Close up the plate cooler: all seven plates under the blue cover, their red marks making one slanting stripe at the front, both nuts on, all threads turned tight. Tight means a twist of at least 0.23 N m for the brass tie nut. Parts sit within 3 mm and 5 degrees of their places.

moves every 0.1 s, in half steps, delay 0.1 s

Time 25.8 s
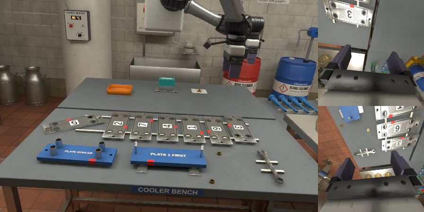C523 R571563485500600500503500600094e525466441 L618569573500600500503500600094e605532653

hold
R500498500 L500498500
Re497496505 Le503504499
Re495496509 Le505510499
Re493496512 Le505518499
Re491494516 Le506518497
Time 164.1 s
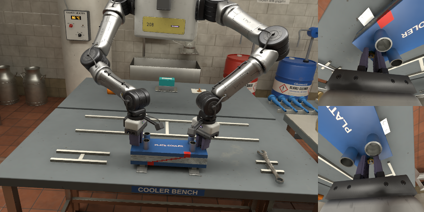C523 R482630462500600500465500406020e433567524 L547631460500600500436500576024e606533484

hold
R500500500500492500500 L502500501500494500500
R500500500500454500500e493486489 L502500501500464500500
R498500499500412500500 L500500500500432500500
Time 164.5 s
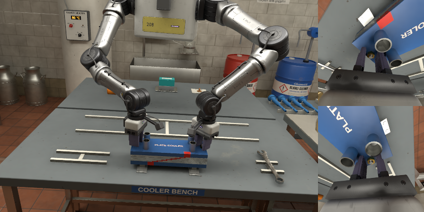C523 R483630462500600500470500405027e432566524 L547630460500600500433500574027e606533484

R498500499500388500500 L500500500500416500500e504508505
R500500500500382500500 L500500500500412500500
R500500500500382500500 L502500501501412498500
R500500500500382500500e494476483 L500500500501412498500
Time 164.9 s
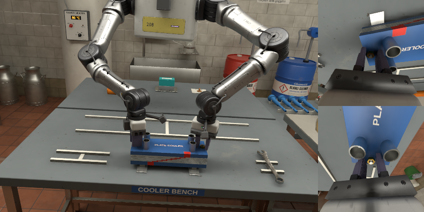C523 R482631462500600499546500411027e430562521 L547631460500600500403500523027e608535485

R500500500502382501500 L498500499500412500500
R501498498500382500500 L500500500500412500500
R502500501501382498500 L500500500500412500500
R499500502501382498500e496478486 L500502500500412500500
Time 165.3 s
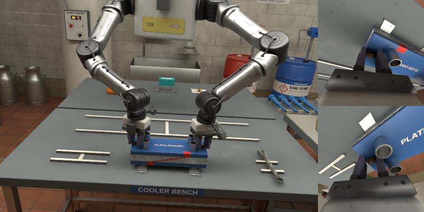C523 R483630462500600500597500475027e429558518 L547630460500600500407500462027e609538487

R498500499500382500500 L501500498500412500500
R499498497500382500500 L501500498500412500500e506506506
R502500501500382500500 L500500500500412500500
R502500501500384500500e501480487 L499500502500412500500
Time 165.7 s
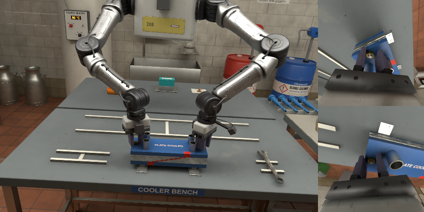C523 R482631462500600500583500555027e429554515 L548631459500600500447500415027e610541489

R500500500500382500500 L499500502500412500500
R500498500500382500500 L500500500500412500500
R500500500500382500500 L500500500500412500500
R500500500500382500500e501480491 L500500500500412500500
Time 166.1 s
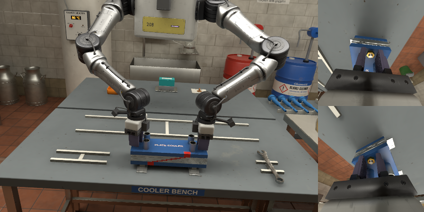C523 R483630462500600500515500599027e429550513 L547630459500600500507500400027e611544491

R500500500500382500500 L500500500500412500500
R500500500500390500473 L501500498500418500473
R500500500500428500500 L500500500500446500500
Le499496497
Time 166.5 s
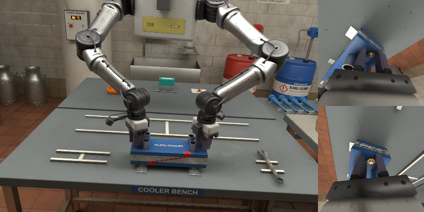C523 R483631462500600500440500580027e430548512 L547630459500600500562500421027e612547493

L500500500
hold
hold
R500500500500508500500 L500500500501506498500
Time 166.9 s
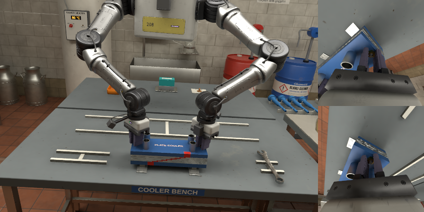C523 R483631462500600500436500577016e430548512 L547630459500600500565500424016e612546492

R500500500500548500500 L500500500501538498500
R500500500500590500500e498506503 L500500500500574500500
R500500500500614500500 L502500501500592500500
R500500500500620500500 L503500499500596500500
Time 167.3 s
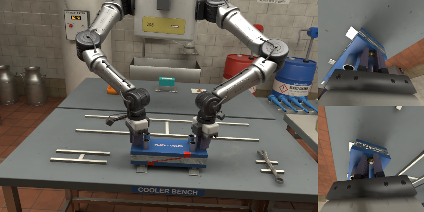C523 R483631462500600500473500596016e429549513 L547630460500600500535500406016e611544491

R500500500500620500500 L501500498500596500500
R500500500500620500500e499514509 L501500498500598500500e494482487
R500500500500620500500 L501500498500598500500
R500500500500620500500 L502500497500596500500
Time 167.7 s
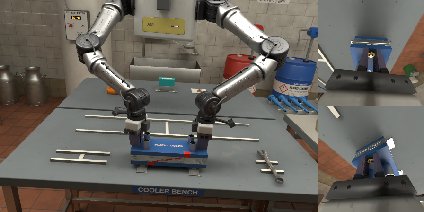C523 R483631462500600500555500584016e429552515 L547631460500600500468500405016e610541489

R500500500500620500500e501516510 L502500497500596500500
R500500500500620500500 L502500497500596500500
R500500500500620500500 L500500496500598500500
R500500500500620500500 L500500496500598500500e491482488
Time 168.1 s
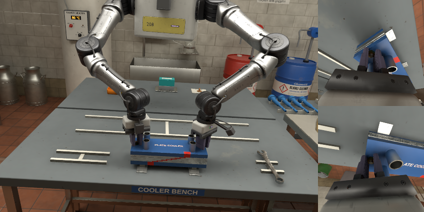C523 R482631462500600500599500514016e429556517 L547631460500600500415500447016e609538487

R502500501500620500500 L500500496499598502500
R502500501500622500500e504518509 L500500496499598502500
R502500501500622500500 L499500495497600501500
R502500501500622500500 L499500495497600501500
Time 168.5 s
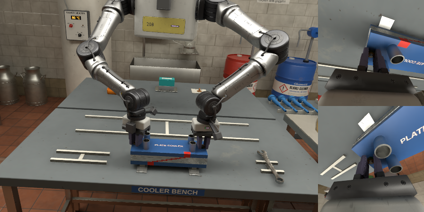C523 R482631462500600500576500435016e430560520 L548631460500600501401500512016e608535485

R502500501500622500500 L499500495497600501500
R502500501501616498500e509520512 L498500496500596500500e486482487
R502500501501578498500 L498500496500564500500
R500500500503536499500
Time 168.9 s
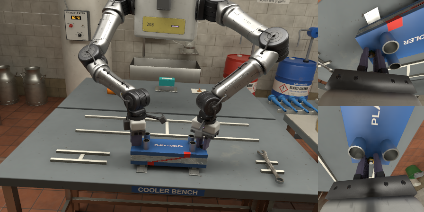C523 R482631462500600499508499400017e431564522 L548631460500600501427500569016e606532484

R500500500500512500500 L498500496497510501500
hold
hold
R500500500500504500510 L498500496499506502510
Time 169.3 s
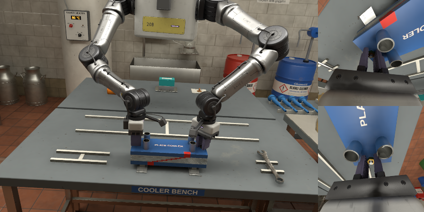C523 R483631462500600500501500400017e431564522 L548631460501600501431500572016e606532483

hold
hold
hold
hold
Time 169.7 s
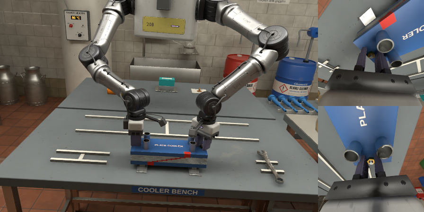C523 R482631462500600500500500400027e431564522 L547631459500600500432500573026e606532483

hold
R500496500 L499496502
R500474500 L500474500
R498446499500500500505 L502446501500498500505
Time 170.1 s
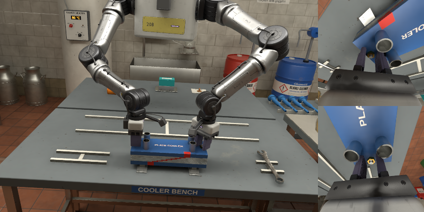C523 R482629462500600500500500400027e431564522 L547629460500600500433500574026e606531483

R494424503 L507424504
R487416511500500500522 L514418513500500500522
R473418530e440474504 L529418529
R461424542502500501528 L541424540500500500523
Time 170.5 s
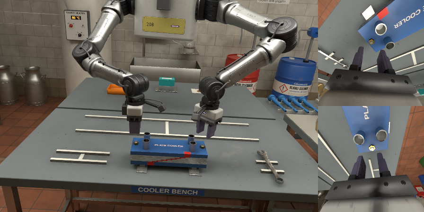C523 R480613465500600499500499400041e422560522 L550613462500600500432500574046e615522486

R458434545 L543434541
R466448538 L535448535
R481470521 L521470519e523480516
hold
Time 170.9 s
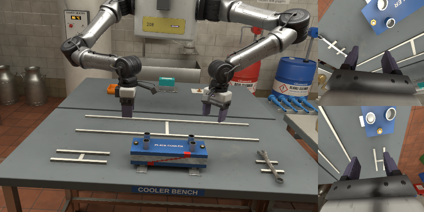C523 R473602472500600500500500400060e411557525 L557602469499600499432500573060e625516492

R498500499
R500500500500500500500 L500500500
hold
hold
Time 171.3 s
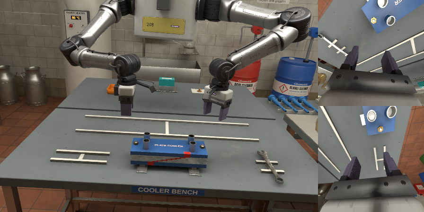C523 R473601472500600500500500400060e411557525 L558601469500600500432500574060e625515492

hold
hold
hold
hold
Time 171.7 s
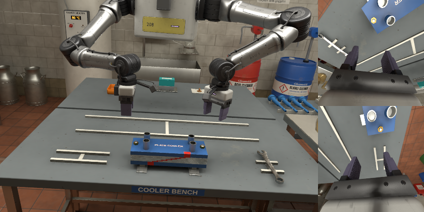C523 R473601472500600500500500400060e411557525 L558601469500600500432500573060e625515492

hold
hold
hold
hold
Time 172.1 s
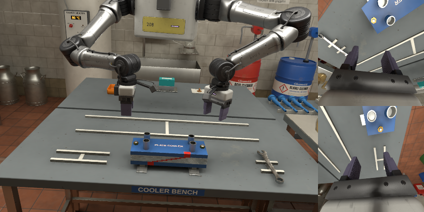C523 R473601472500600500500500400060e411557525 L558601469500600500432500573060e625515492

done
